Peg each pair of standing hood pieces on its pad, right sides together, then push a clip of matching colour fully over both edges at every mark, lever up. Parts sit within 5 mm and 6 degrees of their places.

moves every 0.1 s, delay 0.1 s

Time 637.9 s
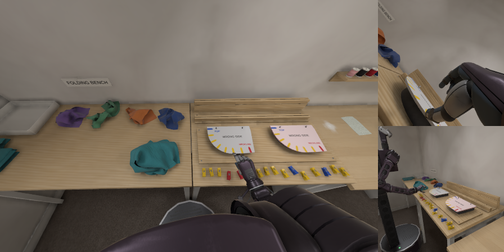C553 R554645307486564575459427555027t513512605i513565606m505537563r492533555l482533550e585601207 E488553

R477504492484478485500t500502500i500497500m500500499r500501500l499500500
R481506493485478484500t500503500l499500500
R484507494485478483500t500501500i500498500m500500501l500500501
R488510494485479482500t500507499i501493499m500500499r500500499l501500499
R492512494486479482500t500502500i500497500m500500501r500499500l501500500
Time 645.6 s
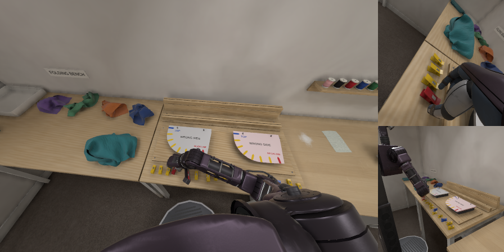C553 R482660301500600499406500533021t513516605i513563605m505536562r492534556l482533550e566619270 E488553

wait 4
R499500499
hold
R499500499
hold
hold
R501504498
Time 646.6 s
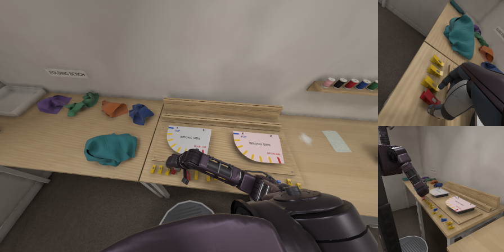C553 R482660301500600500406500533021t513516605i513563605m505536562r492534556l482533550e565619270 E488553

R504508498501499500500
R505511498
R503510499
R501508499
R499506499
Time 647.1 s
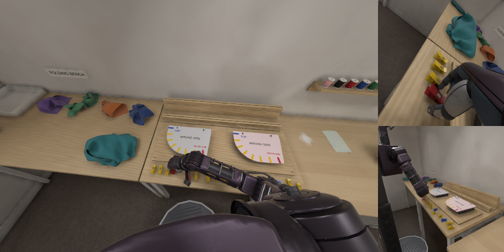C553 R483664301500600500405500532021t513516605i513563605m505536562r492534556l482533550e567619268 E488553

R499503499
R499502499
R501501499
R502501499
R504500498
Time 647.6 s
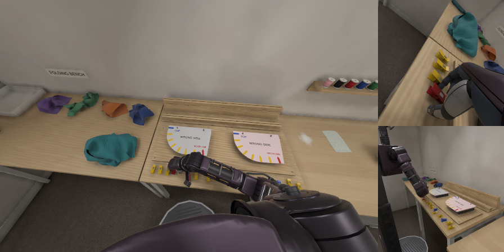C553 R484665300500600500405500532021t513516605i513563605m505536562r492534556l482533550e567619268 E488553

R505500498
R506500498
R505500498
hold
hold
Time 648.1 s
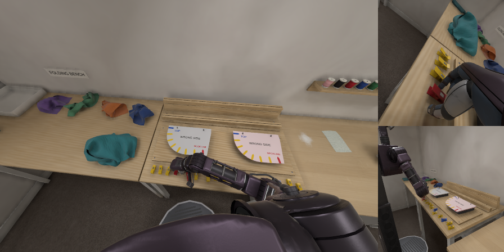C553 R486665299500600500405500532021t513516605i513563605m505536562r492534556l482533550e570618267 E488553

hold
R497501501500497500500t500506500i500496500
R495502502500495500500
R495503503499494500500t500506500i500496500
R495503502499495500500t500505500i500496500
R497503501t500504500i500496500
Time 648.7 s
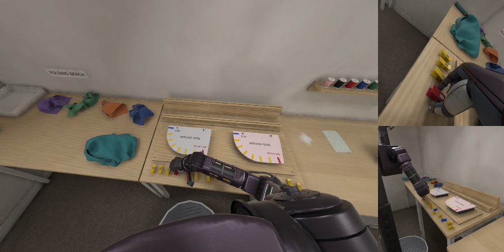C553 R485666300500600500404500526013t513523605i513559605m505536562r492534556l482533550e569618270 E488553

R498502500500498500500t500504500i500496500
Rt500505500i500496500
Rt500505500i500495500
Rt500501500i500499500
R499499500t500505498i500495498m500500499r500500499l500500499
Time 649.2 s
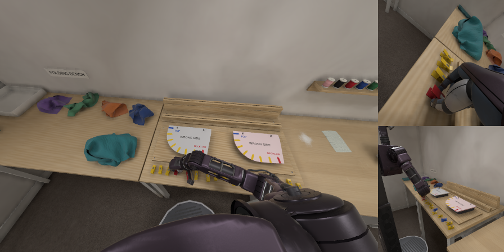C553 R485666300500600500403500524006t513527605i513554606m505536562r492534556l482533550e568618271 E488553

R499493500t500509497i501491497m500500497r500500497l500500498
R502484501499499500500t501512495i502488496
R517478505496497501500t501511496i502489497m500500497l501500498
R534477510493494501500t501511496m500500497r500500498l501500498
R550479515489492502500t501511497i502488497r500500498
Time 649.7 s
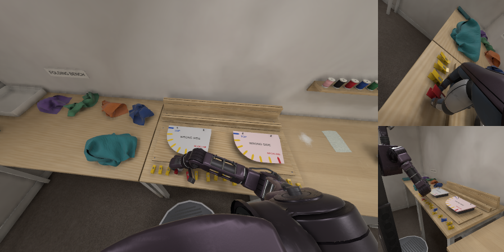C553 R489660301499600497402500522004t513529604i513553605m505537559r492534553l483533548e575613274 E488553

R556481517486490503500m500500497r500500498l500500498
R555485517486490503500
R551488517488491502500m500500497r500500498l500500498
R539494512491494501500
R527498508494497501500
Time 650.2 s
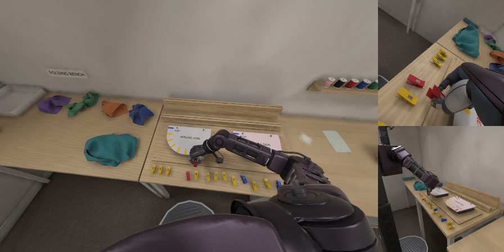C553 R514653309498597477400499507004t513528604i514553606m505537555r492534550l482533545e589598280 E488553

R513500503i501489496m500501498r500501498l500501499
R504500501499499500500
hold
hold
R500501506500501499500t502512496r499501499l500501499
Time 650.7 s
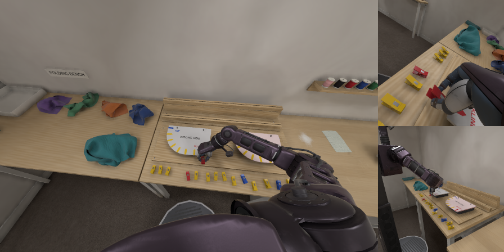C553 R519653310498596473400499504005t513528604i513553605m506538553r492535548l482534544e591597280 E488553

R500501512
R500500513
R499500510
hold
R499501501
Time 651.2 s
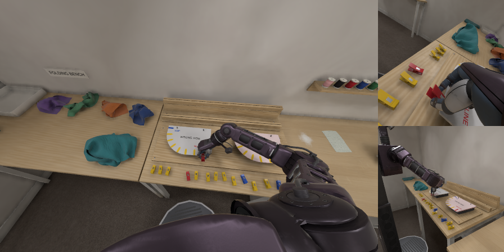C553 R519653314498596473400499505005t514528604i513553605m506538552r491535547l482535543e588597282 E488553

R500504500
R500506501
R500504503
R499502505
R499500505
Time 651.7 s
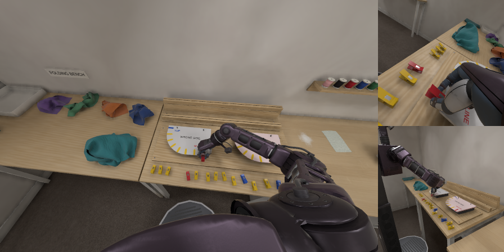C553 R519655315498596473400499505005t514528604i513553605m506538552r491535547l482535543e588598282 E488553

hold
hold
hold
R499499499t500506498i501494498
Rt501500500i500499500
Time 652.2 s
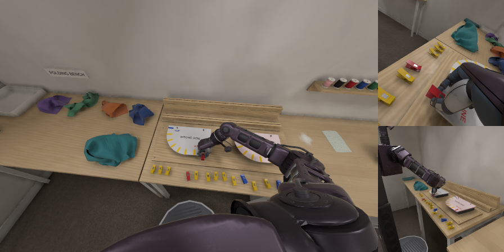C553 R519655316498596473400499505005t514528604i513553605m506538552r491535547l482535543e587598283 E488553

R500498500t500498500i500502500
R500497499t500496500i500504500
R499491497t500490500i500509500m500499502r500500501l500500501
R501484494t499490500i500509500m500499506r500498503l501498502
R514480488502499500500t499493500i500504500m500499507r500499505l500499504
R530481482504497500500m500499506r500499503l500499503
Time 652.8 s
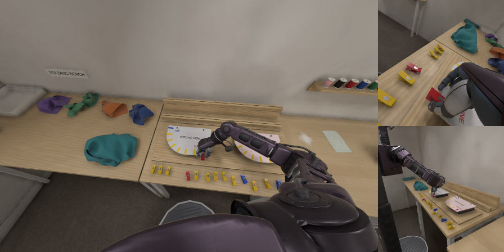C553 R520650315498596473400499505019t513518605i513563605m506536556r491534549l482533544e591595281 E488553

R545487475506495500500m500500504r500500502
R555493471507494500500r500500502l500500501
R559497470508493500500l501500501
R560499470509493500500m500500501r500500502l501500501
R559502470509492500500r500500502l500500501
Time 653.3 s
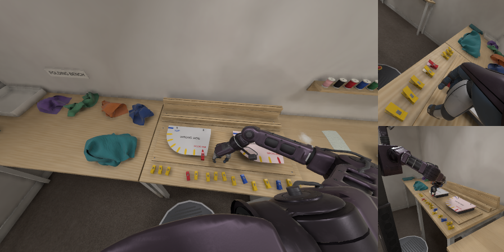C553 R543646303500599485400499497021t513516605i513562605m506536562r491534553l482533548e609574268 E488553

R558507471508493500500l500500501
R550520475508493500500r500500502l500500501
R541531481507494499500r500500501l500500501
R527533487505495500500
R515526492503497500500l501500501
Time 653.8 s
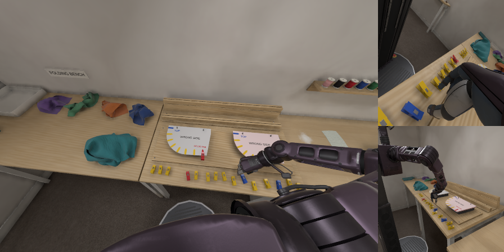C553 R568654292500600498401500486021t513516605i513562605m505536562r492534555l482533549e614561264 E488553

R505514496
R501505498501499499500
R499500500
hold
hold
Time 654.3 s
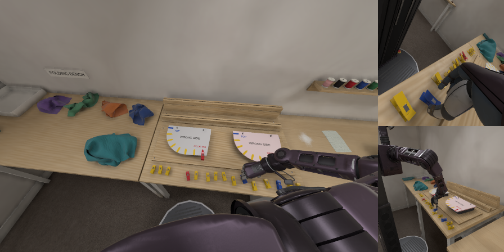C553 R571660291501600500401501484021t513516605i513562605m505536562r492534556l482533550e613563263 E488553

R498508501500499500500t500505500i500496500
R498516501500498500500
R498519500t500505500i500495500
R498515500t499504500i499495500
R498509500500500500500t499504500i499495500
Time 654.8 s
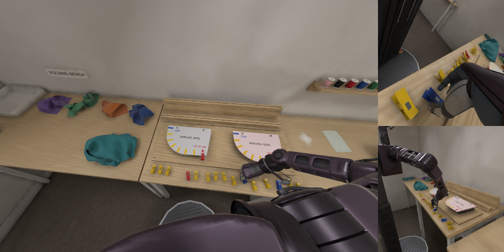C553 R570665291500600500402500482013t513521605i513558605m506536562r492534556l482533550e612570262 E488553

R499504500t500504500i500495500
Rt500504500i500495500
Rt500505500i501495500
Rt500503500
R499499500t501504499i501494498
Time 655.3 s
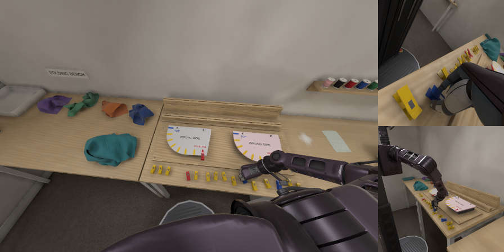C553 R570667291500600500402500482006t512526605i513553606m506536562r492534556l482533550e612571262 E488553

R499492500t501508497i502490496m500500498r500500498l500500498
R497481501500501500500t501512495i502487495m500500497
R490466506499505500500t501513496i501489496r500500497
R480457513498511501500m500500497l501500498
R466459523497517501500m500500497r500500498
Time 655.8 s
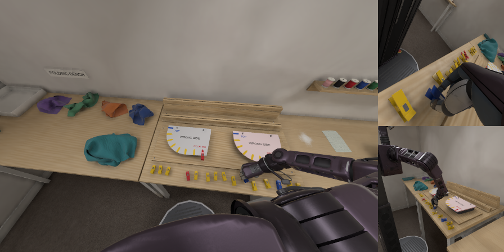C553 R568658292500600499401500486005t513526604i513551605m506536559r492534553l482533548e613561264 E488553

R454470530497523501500r500500498l501500498
R446484535497526502500m500500497r500500498l500500498
R443494537497528502500
R442499537496528502500m500500497r500500498l500500498
R441500537496528502500
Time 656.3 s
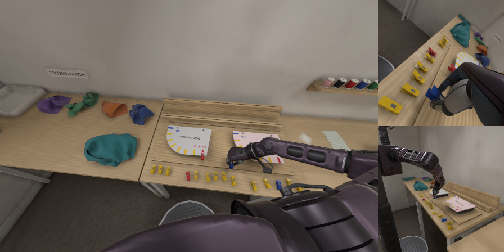C553 R546648307497600495403498524005t513526604i513551605m506536555r492533550l482533545e610574267 E488553

R442500537496528502500
R442501537497528502500m500501499r500501498l500501499
R443501537497528501500
R442501537497528502500
R443500536497528502500
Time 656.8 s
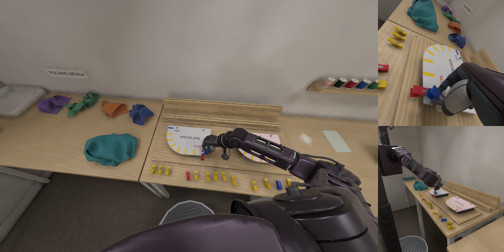C553 R518648325490599491424498565005t513526604i513551605m506537553r492534548l482534543e590600275 E488553

R443501536498527503500
R443501536498527503500
R442502536499526503500
R443501535499526503500
R443502534499526503500
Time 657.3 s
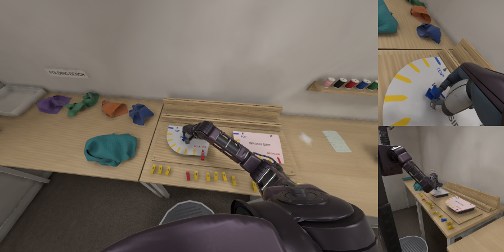C553 R491647342482598494459498591005t513526604i513551605m506537553r492534548l482534543e558615283 E488553

R442502534499526503500e429497521
R443503534499526503500e431487523
R448505534499525503500e432481520
R456509530499523503500e439478516
R476514519499516502500e463483512
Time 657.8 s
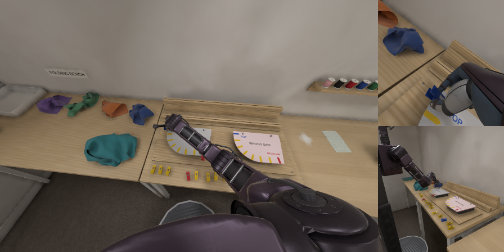C553 R465648359475597501499499600005t513526604i513551605m506537553r492534548l482534543e526610292 E488553

R496517508500509501500e488493506
R507514501500504500500
hold
hold
hold
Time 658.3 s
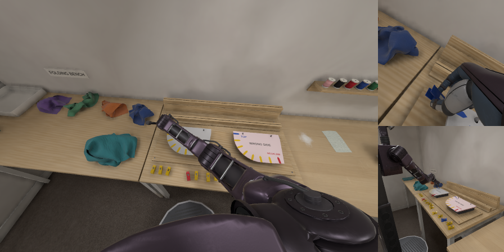C553 R462653363474596504511499599005t513526604i513551605m506537553r492534548l482534543e522608293 E488553

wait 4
R500500499
hold
hold
hold
R507499497
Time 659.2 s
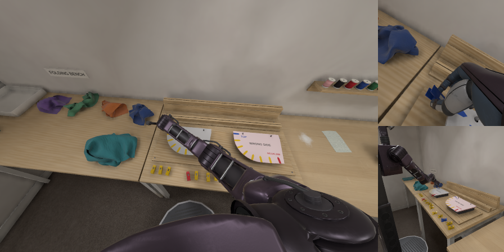C553 R462653363474596504511499599005t513526604i513551605m506537553r492534548l482534543e523608293 E488553

R513498496501500500500
R515498496
R510498497
Rt502513496r500501499l500501500
R501502499
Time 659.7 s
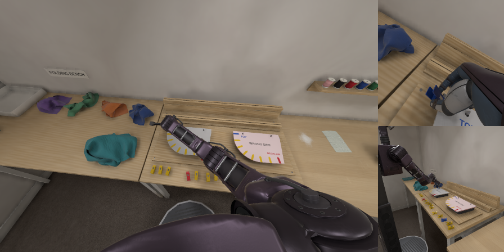C553 R467653362473596505511498599005t513527604i513551605m506537553r492535547l482534543e528610292 E488553

R501504499
R501506499
R504505499
R506502499
R505499499
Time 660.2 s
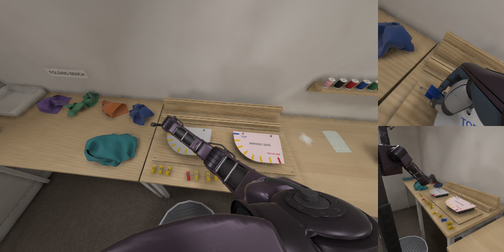C553 R468655362474596504511499599005t514527604i513551605m506537553r492535547l482535543e528611292 E488553

hold
hold
Rt500509498i501492498r500501500
R500498499t500503499i500497499
Rt500499500i500501500r500499500
R499496499t500497500i500503500r500499500
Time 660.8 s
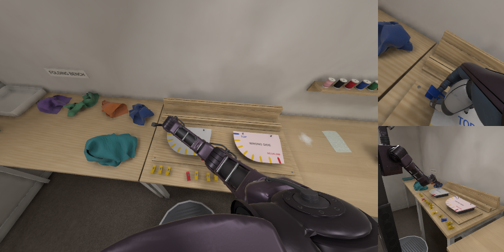C553 R468654362474596504511499599006t514526605i513552605m506537553r492536547l482535543e529611292 E488553

R497490499t500495500i500505500
R497483497500498500500t500490500i500510500m500501503r500500503l500498502
R504480486501493498500t499493500m500499506r500499503l501498503
R514481472501486495500i500505500m500498506r500499506l500499504e535507496
R525487457502476492500i500501500m499499506e557504498
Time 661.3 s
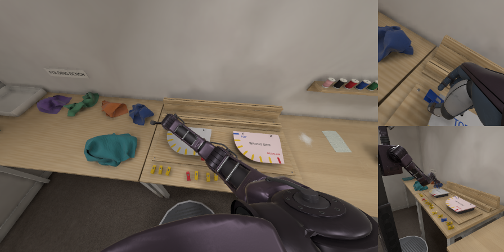C554 R469648359475597504506498600020t513517605i513562605m506537557r492534550l482533545e535612291 E488553

R531494448502468489500r500499503l500500502e567499497
R534499443503463488500r499500503l500499503e568494494
R533500442503462488500e563490491
R533500442504462488500m500500501e560486490
R533501441505462488500e557482489
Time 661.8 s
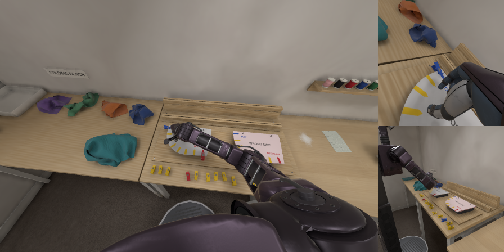C553 R484646335492600501453496588021t513516605i513562605m505536562r491534555l482532550e565609288 E488553

R534501441507462490500e555481484
R534501441509462491500e553479480
R534504442510461492500
R533509443510462493500
R529521451508467494500
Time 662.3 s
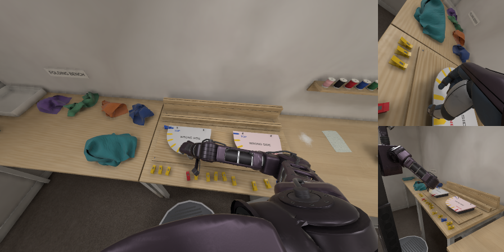C553 R501646308504599515410497544021t513516605i513562605m505536562r491534556l482532550e589599280 E488553

R523532460507472495500
R515534473505480496500
R509526485503488498500
R504514494501495499500
R501506498
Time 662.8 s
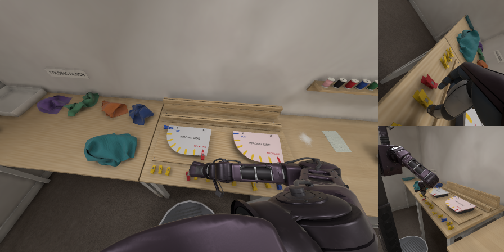C553 R510659294502597526400500509021t513516605i513562605m505536562r491534556l482532550e595596274 E488553

hold
R499500500500500500500
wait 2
R499508501t500505500i500495500
R499515502500501500500
R499519501t500505500i500495500
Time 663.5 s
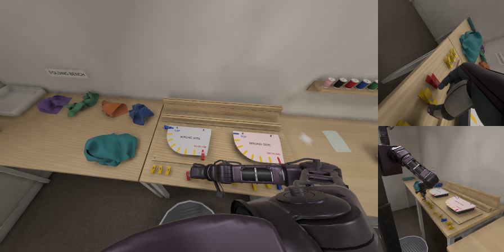C553 R510661294502597526400500509017t513519605i513560605m505536562r491534556l482532550e594597274 E488553

R498515500t500504500i500495500
R498510500t500504500i500495500
Rt500504500i500495500
Rt500504500i500494500
R499501500t499505500i500494500
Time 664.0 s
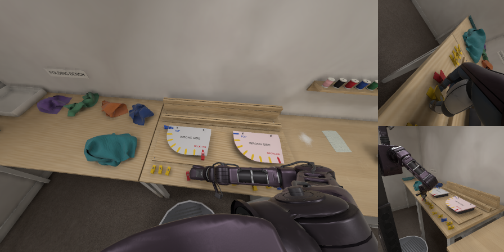C553 R510666294502597526400500509008t513525605i513554606m505536562r491534556l482532550e593599273 E488553

Rt499500500
R499500500t500505499i501494498r500500499
R500493501t502510497i502490496m500500498r500500498l501501498
R498484503499500499500t502514495i502488495m500500497r500500497
R488475514494500500500t501510497i501493498
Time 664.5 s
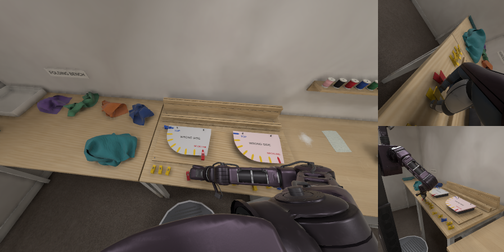C553 R510665294502597526400500509006t513526605i513551605m505536561r491534554l482533549e593598274 E488553

R477472526488501501500t500506499i500496499m500500497r500500498l500500498
R470474536484501502500i501495499r500500498
R468478538483501503500i501494498m500500497r500500498l500500498
R473486531486501503500r500501498
R481494521491501502500
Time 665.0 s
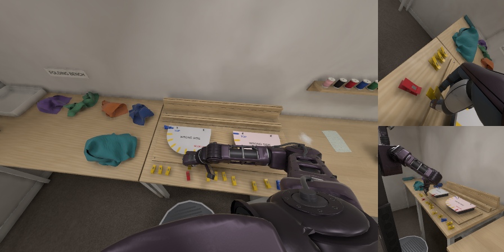C553 R499653307500600505401500511006t513526605i513551606m505537557r491534551l482533546e584594291 E488553

R490499510t501507498l500501499
Rt501506498
hold
R499500499
hold
